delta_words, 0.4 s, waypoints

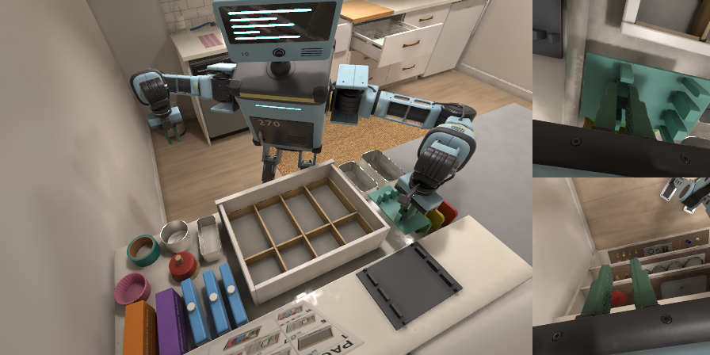R -399 606 789, 0 100 0, 92 0 40, 22. L 388 663 447, 0 100 0, -40 0 92, 11. Base. Camera 802, -4 73 68, 100 6 0

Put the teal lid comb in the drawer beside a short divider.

R right 0 L left 70 up 39 away 32 tipaway 0 close 4 B500500500
